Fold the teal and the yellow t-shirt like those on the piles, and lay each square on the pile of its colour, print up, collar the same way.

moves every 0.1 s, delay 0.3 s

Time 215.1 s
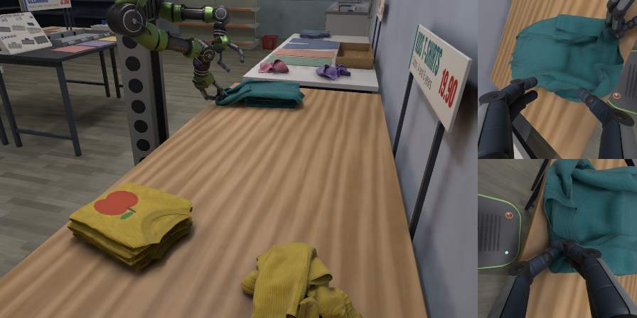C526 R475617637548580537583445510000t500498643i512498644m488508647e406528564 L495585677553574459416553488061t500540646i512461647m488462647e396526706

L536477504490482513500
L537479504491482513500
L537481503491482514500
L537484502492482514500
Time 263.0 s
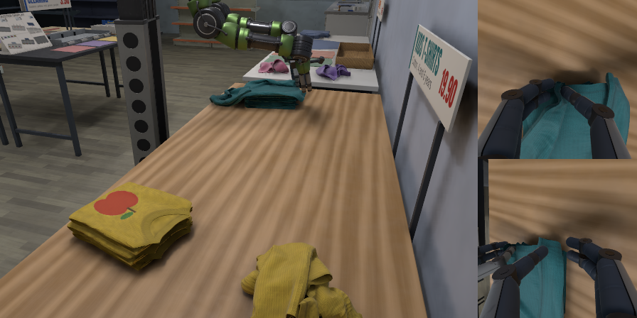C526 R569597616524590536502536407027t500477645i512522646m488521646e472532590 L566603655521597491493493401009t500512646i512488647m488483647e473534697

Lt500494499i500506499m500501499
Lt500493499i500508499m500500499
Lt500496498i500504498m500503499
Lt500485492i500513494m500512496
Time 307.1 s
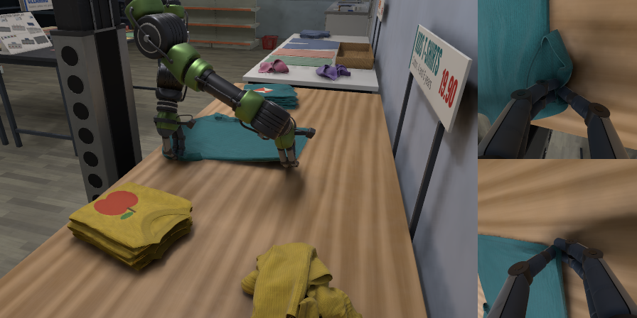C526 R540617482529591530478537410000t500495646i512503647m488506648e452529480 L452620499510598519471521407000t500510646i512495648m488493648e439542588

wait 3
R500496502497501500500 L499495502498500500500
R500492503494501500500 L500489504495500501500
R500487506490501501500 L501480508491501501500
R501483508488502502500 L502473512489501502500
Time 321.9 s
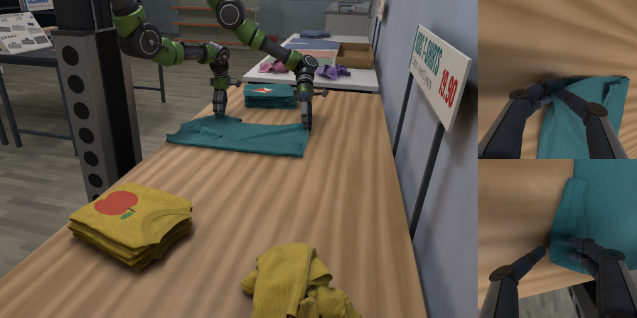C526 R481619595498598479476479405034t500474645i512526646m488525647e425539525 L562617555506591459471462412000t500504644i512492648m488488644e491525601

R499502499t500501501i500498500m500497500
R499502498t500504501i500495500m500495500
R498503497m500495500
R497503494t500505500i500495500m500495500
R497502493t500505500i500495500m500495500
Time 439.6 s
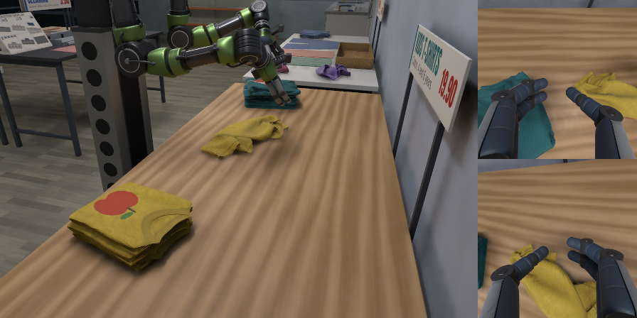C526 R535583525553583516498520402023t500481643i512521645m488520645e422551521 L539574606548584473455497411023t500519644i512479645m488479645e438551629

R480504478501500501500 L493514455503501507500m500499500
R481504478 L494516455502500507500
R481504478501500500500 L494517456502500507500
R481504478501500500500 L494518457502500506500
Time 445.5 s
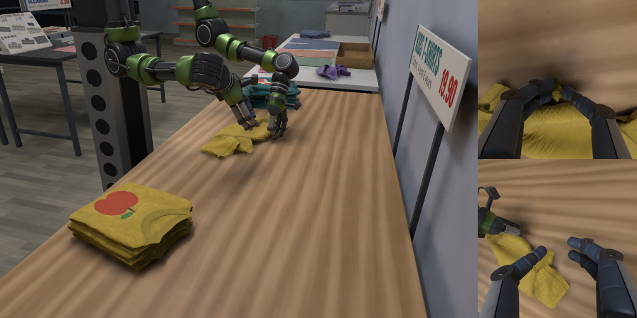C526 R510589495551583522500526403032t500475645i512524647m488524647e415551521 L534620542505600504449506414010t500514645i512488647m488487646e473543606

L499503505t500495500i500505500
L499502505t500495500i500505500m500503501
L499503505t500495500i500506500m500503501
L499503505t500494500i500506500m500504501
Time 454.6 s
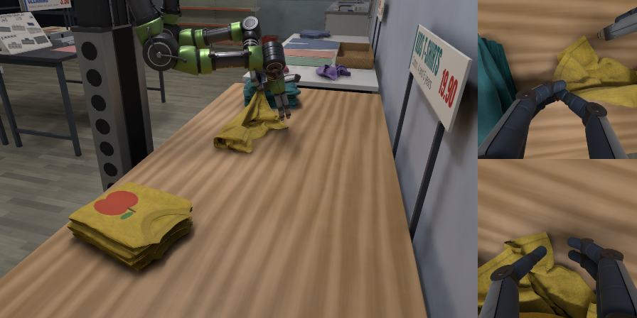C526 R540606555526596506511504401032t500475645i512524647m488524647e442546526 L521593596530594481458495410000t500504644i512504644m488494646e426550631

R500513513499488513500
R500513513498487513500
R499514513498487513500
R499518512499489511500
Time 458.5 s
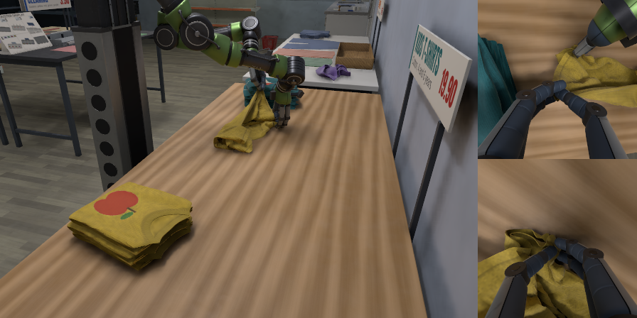C526 R538620568498600506535507407000t500492645i512504647m488505646e467533533 L521593596530594481458495409000t500504644i512504644m488494646e426550631

R497496496501501498500 L500496498
R496489491501503497500 L500493497499500500500
R496480486502505494500 L500489495498500500500
R496472482502506493500 L500486493497500499500
R495469480502507492500 L501485491
R494468479502507491500 L501485491497501499500
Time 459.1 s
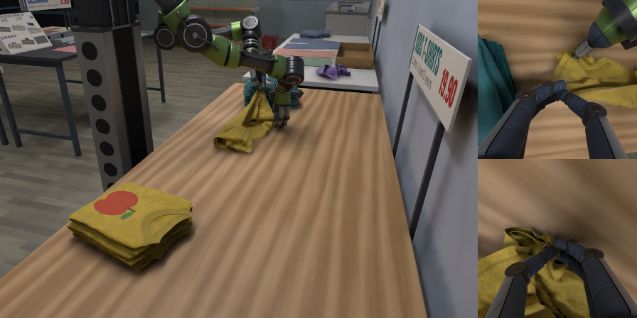C526 R538619566500600507534507406000t500492645i512504647m488504646e462537531 L521592596529593480458494410000t500504644i512504644m488494646e426550631

R494469478502507491500 L502485491
R494470478502507491500 L502486491497501499500
R494470477502507491500 L502487490497501499500
R492471476502508490500 L502489489
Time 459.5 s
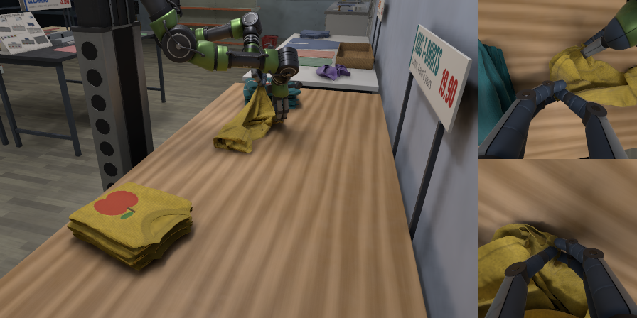C526 R537609560510599509527506404000t500492645i512503647m488504646e450543527 L521587593530593477457492410000t500504644i512504644m488494646e427550631

R491472475503508490500 L502490488497500500500
R490475474503508491500 L502492487497500500500
R489477472503508491500 L503495486496500501500
R488480471503508492500 L503499485496501501500
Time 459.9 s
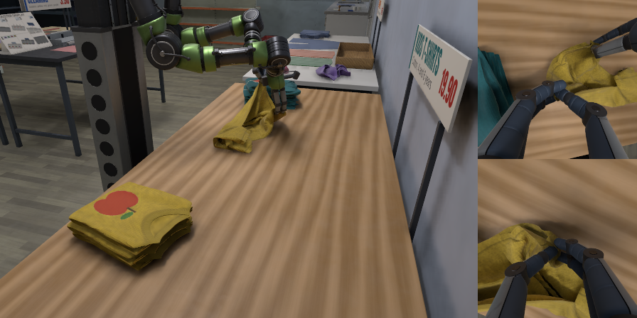C526 R535599552521597510520506402000t500492645i512503647m488504646e439547524 L523583590531592474456489411000t500504644i512504644m488494646e429550631

R486484469504508492500 L504504484496501502500
R485488468505508493500 L505508483496501502500
R483493467505508494500 L505512483496500503500
R483496467505508495500 L506515482495500504500
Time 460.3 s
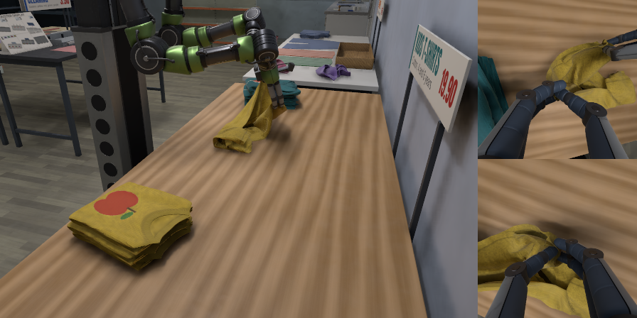C526 R532592543531594512512509401000t500492645i512503647m488504646e430550522 L524582585530591470456485411000t500503644i512504644m488494646e432551631

R482500467505507496500 L506519482495500505500
R483504467505507496500 L508522482496500506500
R483508467506506497500 L508526483496500506500
R485510468506506498500 L509528484496500506500
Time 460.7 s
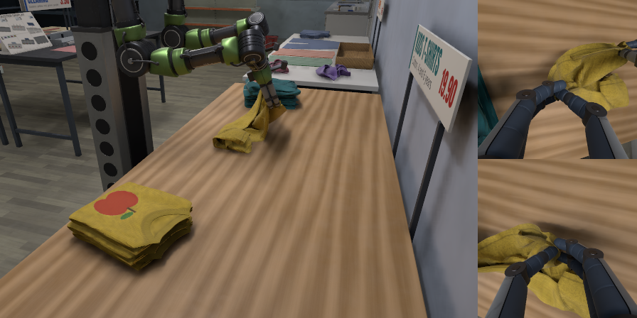C526 R527590532539591514503514401000t500492645i512503647m488504646e421551522 L526586579526590466457479412000t500503644i512504644m488494646e436551631

R486513470506506499500 L510531486496500507500
R490515472505506499500 L511531488497500507500
R493517475504505499500 L513532491497500507500
R498518479504504500500 L515532494498500507500
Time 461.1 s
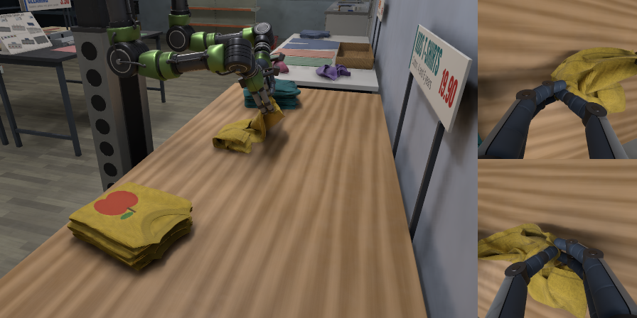C526 R523592522543589518497521402000t500492645i512503647m488504646e416551522 L529595573520590462458472413000t500503644i512504644m488494646e442551630

R503519483503504500500 L516532498498500507500
R507519486503503500500 L517532501499500508500
R510520489502503500500 L518532504499500508500
R512519491502503501500 L517529505499500507500
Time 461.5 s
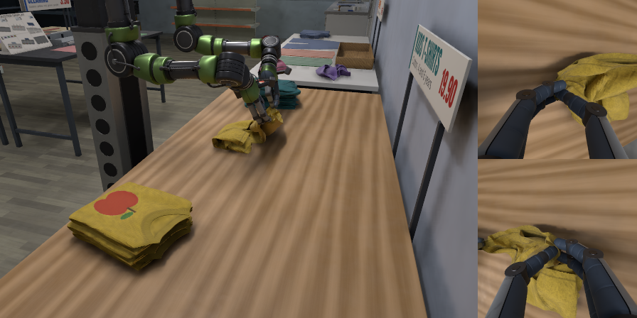C526 R521598514544587520492526404000t500492645i512503647m488504646e417551521 L533605570512590459461466414000t500503644i512504644m488494646e451551628

R511516494 L514524505499500506500
R509511496501502500500 L510517505
R504507498 L506510503
hold
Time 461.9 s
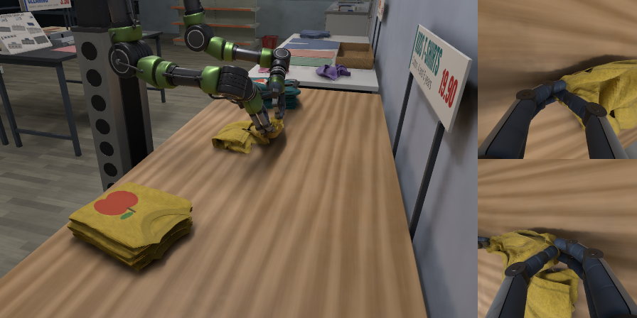C526 R524604510544587521488529405000t500492645i512503647m488504646e421551519 L539616571504590457464461415000t500503644i512505644m488494646e462549626

R499500500
hold
hold
hold
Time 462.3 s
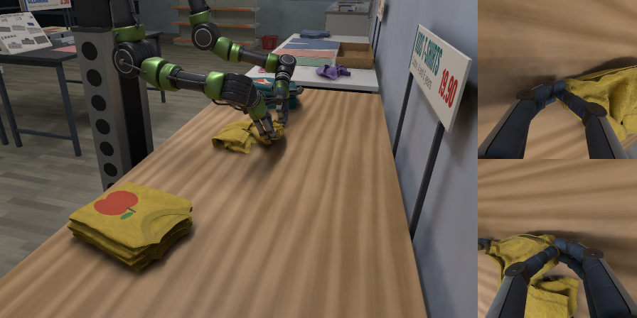C526 R526607509545587521487530405000t500492645i512503647m488504646e422551518 L541619572502590457465460415000t500503644i512505644m488494646e465549625

hold
hold
hold
R500504502501500500500
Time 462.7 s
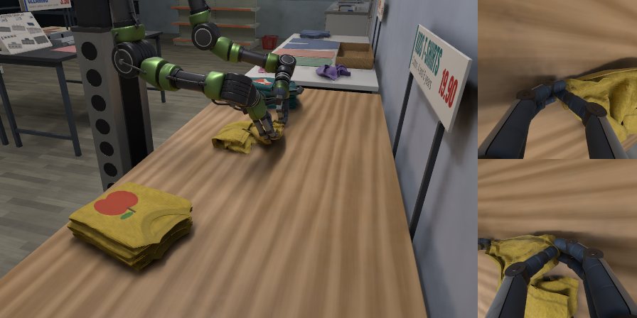C526 R526607509545587521487529405000t500492645i512503647m488504646e422551518 L541619572502590457465460415000t500503644i512505644m488494646e465549625

R500509505 Lt500478485i500512491m500518490
R501513507 Lt500499496i500492499m500500497
R501514507 Lt500519501i500479502m500484501
R501512506 Lt500523502i500475502m500481501
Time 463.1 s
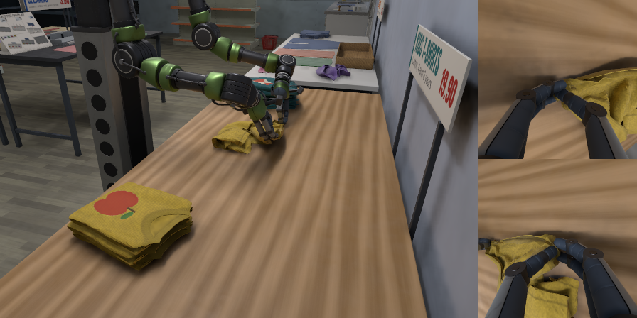C526 R526608510545587522487530406000t500492645i512503647m488504646e423551518 L541619572502590457465460415000t500503644i512504644m488494646e465549625

R501510505 Lt500524503i500478503m500482502
Lt500510501i500487501m500486502
L499500501t500502500m500487502
L500499502500500501500m500487502
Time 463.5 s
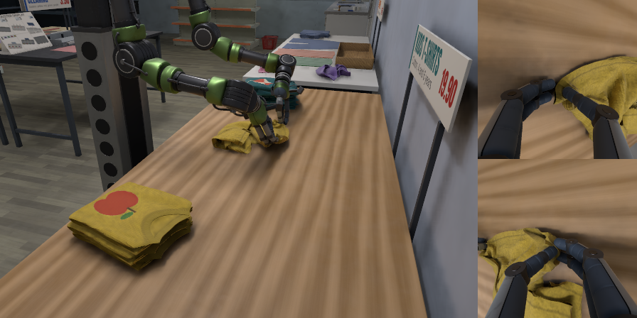C526 R527612512545587522487530406000t500492645i512503647m488504646e423551518 L541619572502590457465460415026t500524645i512481646m488482645e465549625

L501497504499500501500m500487503
L500494504m500487503
L499491503501500499500m500488503
L496487501507500498500
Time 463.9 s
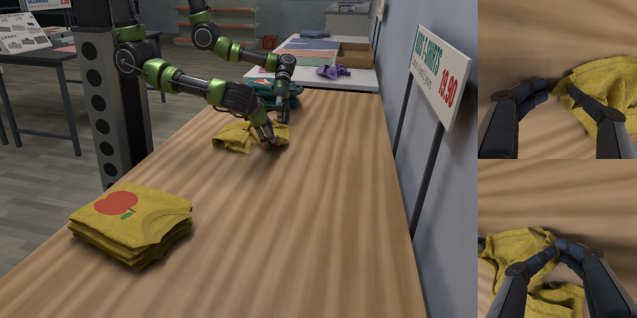C526 R527613512545587522487530406000t500492645i512503647m488504646e423551518 L541618572501590457465460415033t500526645i512475646m488477645e466549625

L494483498512500496500
L492481496515499495500m500504500
L491481495515499495500m500508499
L492484496513499496500m500508499
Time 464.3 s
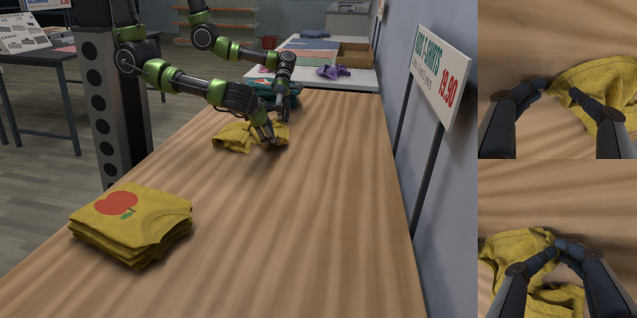C526 R527613512545587522487530406000t500492645i512503647m488504646e423551518 L541615573503592462465465413039t500526645i512475646m488466648e463549625

L494488497510499497500
L496493498
hold
L499498500501500500500
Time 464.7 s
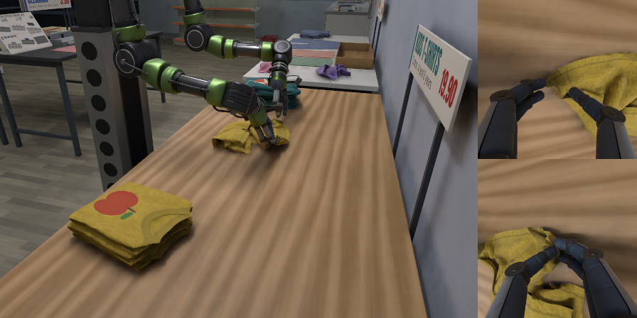C526 R527613512545587522487530406000t500492645i512503647m488504646e423551518 L539610572508597477464481409035t500526645i512475646m488474647e458550625

hold
hold
hold
L500502501502498501500
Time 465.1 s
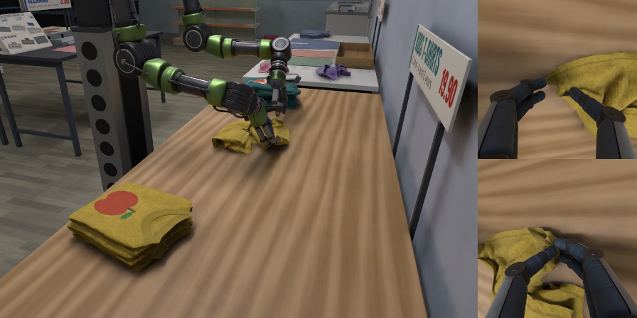C526 R527613512545587522487530406000t500492645i512503647m488504646e423551518 L538609572508598479465484408035t500526645i512475646m488474647e458550625

L502505502504495503500
L503510503508492506500
L504514504510490508500
L504519503510490508500
L503522502507492506500
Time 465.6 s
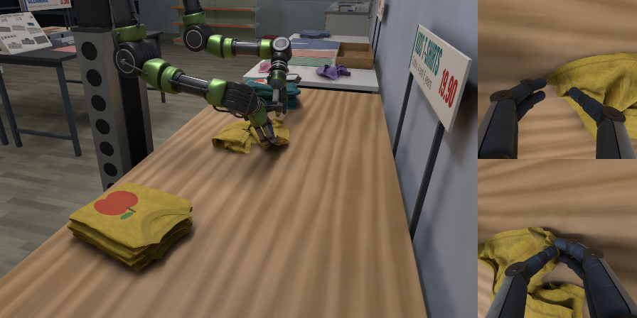C526 R527613512545587522487530406000t500492645i512503647m488504646e423551518 L539610572507598482468485407035t500526645i512475646m488474647e459550624

L501522501
L499518500
L498512500
L498505500500501499500
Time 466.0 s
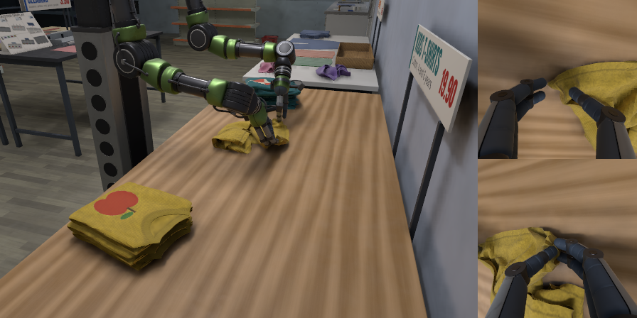C526 R527613512545587522487530406000t500492645i512503647m488504646e423551518 L540617573500600492478493403035t500526645i512475646m488474647e464549622

hold
hold
Lm500501500
hold
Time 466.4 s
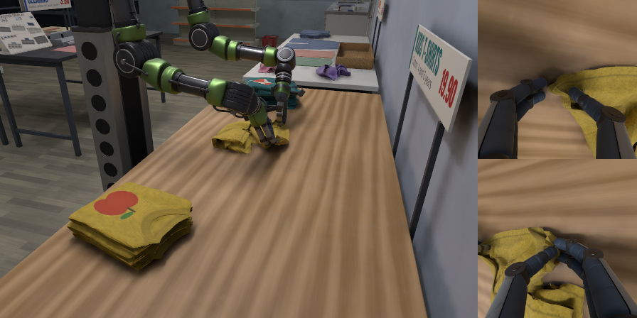C526 R527613512545587522487530406000t500492645i512503647m488504646e423551518 L540620573500600493479493403034t500526645i512475646m488475646e464549622

L499501499t500495500i500504500m500505500
L499502498
L499502497t500495500i500504500
L498502497t500495500i500504500m500504500
L498503496t500495500i500504500
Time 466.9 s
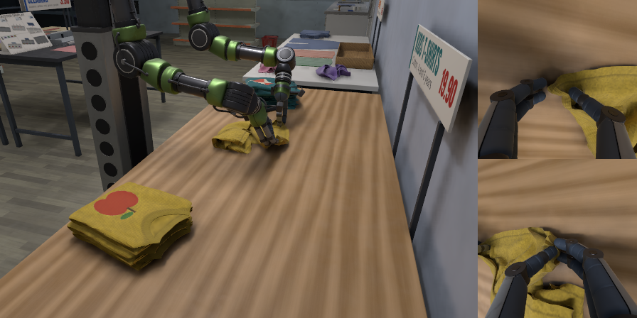C526 R527613512545587522487530406000t500492645i512503647m488504646e423551518 L540620573500600494478494403030t500524645i512477646m488476646e464549622

Lt500495500i500504500m500504500
L498502496t500495500i500504500
L498502497t500495500i500504500
L498502497t500495500i500504500m500503501
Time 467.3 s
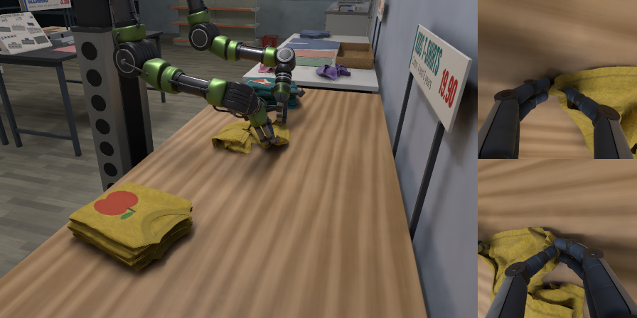C526 R527613512545587522487530406000t500492645i512503647m488504646e423551518 L540620572500600494478494403021t500518645i512481646m488479646e464549622

L498502497t500496500i500504500m500503501
L497502497t500496500i500504500
Lt500496500i500504500m500504500
L497502497t500496500i500504500m500504500
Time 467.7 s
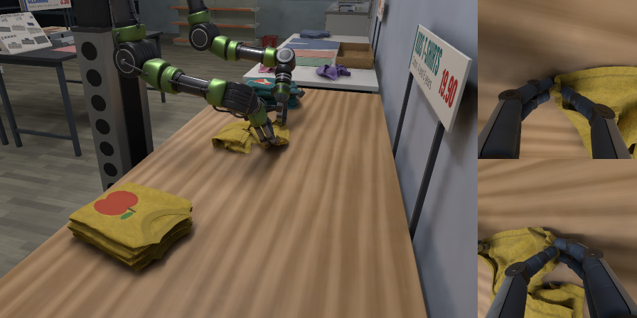C526 R527613512545587522487530406000t500492645i512503647m488504646e423551518 L540620571500600493478493403012t500513645i512486646m488482646e464549621

L498502497t500496500i500504500m500504500
L498502498t500496500i500504500m500504500
Lt500496500i500505500m500504500
Lt500498500m500504500
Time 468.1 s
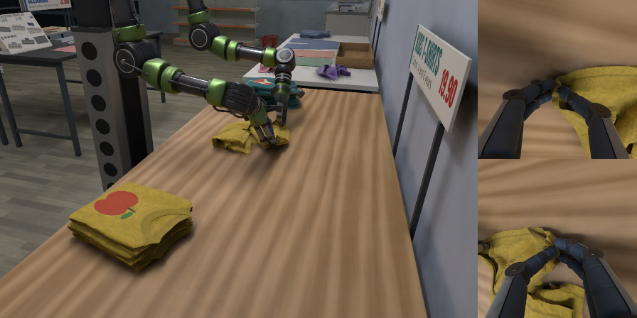C526 R527613512545587522487530406000t500492645i512503647m488504646e423551518 L539620570500600493478493403003t500508645i512490646m488486646e464549621

L498503500t500501500i500507499m500505500
Li500507499m500506500
Li500507499m500506500
Li500507499m500506500
Li500507499m500507499
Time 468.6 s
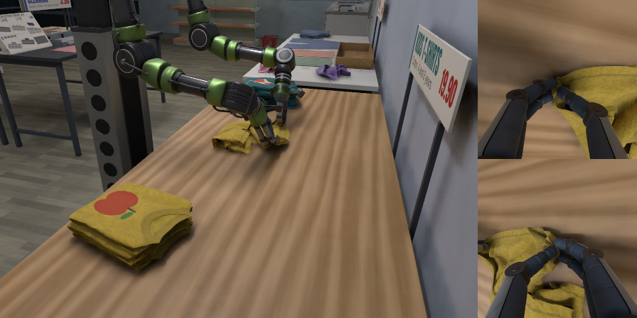C526 R527613512545587522487530406000t500492645i512503647m488504646e423551518 L539620569500600493478493403000t500508646i512492648m488489647e464549621

Lm500507499
Lm500508499
Lt500486494i500513494m500511495
Lt500474485i500522488m500520489
L498503500t500465476i500530481m500528482
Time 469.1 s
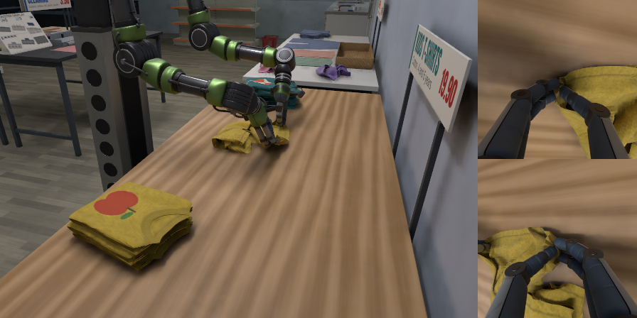C526 R527613512545587522487530406000t500492645i512503647m488504646e423551518 L539620569500600493478493403000t500510646i512495648m488494648e464549621

R498495501499501500500 L498497501498500498500t500467477i500529482m500527483
R496489501 L497488502496501496500t500468478
R493480502498502499500 L496475503493501491500i500528483m500526484
R490472503497503498500 L495463504491502488500
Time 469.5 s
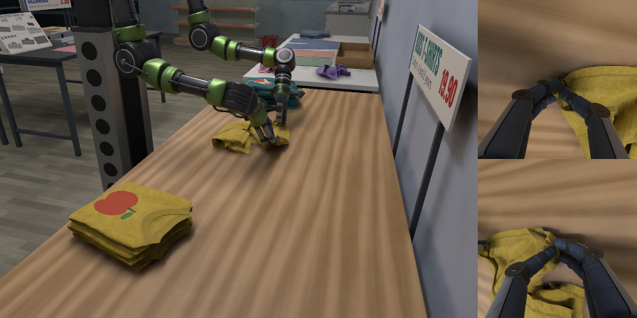C526 R527613512545587522487530406000t500492645i512503647m488504646e423551518 L539620569500600493478493403000t500508645i512497647m488495647e464549621

R489466503497504498500 L495456505490502485500
R489464504497505499500 L495453505489502484500
R490463503497505499500 L496452505489502484500
R492463503497505498500 L497452504488502484500
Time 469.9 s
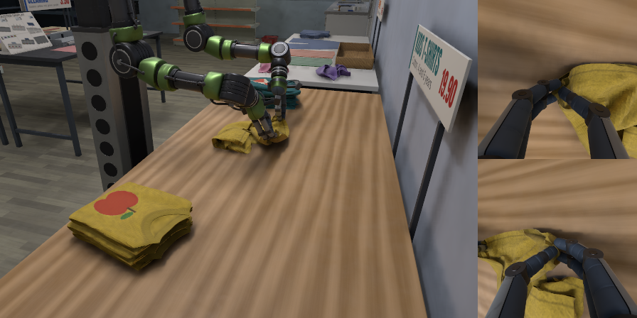C526 R525605513546587518485528405000t500492645i512503647m488504646e418551521 L539611570512598484475487404000t500508645i512497647m488495647e455551625

R493462502497504497500 L498452504489502485500
R494461502497504497500 L498453504490502485500
R494460502497503496500 L499453504491501486500
R495459502498503496500 L500453504491501487500
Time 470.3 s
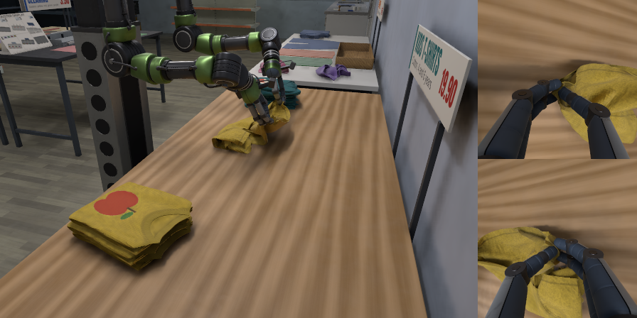C526 R522593513549586512480525405000t500492645i512503647m488504646e412551523 L538595571528592472471480407000t500508645i512497647m488495647e445551629

R497458501499502495500 L501453503492501489500
R499457501499502494500 L502453503493501490500
R501456501499501493500 L503453503493500491500
R501455501499501492500 L503453503494500491500
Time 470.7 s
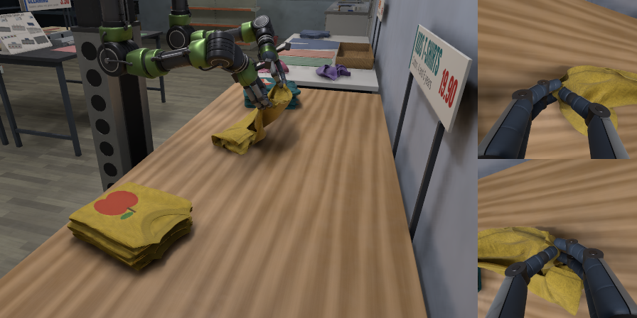C526 R521580514553585508478523405000t500492645i512503647m488504646e409551525 L538579572541583463466476409000t500508645i512497647m488495647e439551630

R502454501500501491500 L504453503494500492500
R503453500500500491500 L504453503495499492500
R504453500500500491500 L505453502496499493500
R505453500500500490500 L505453502496499494500
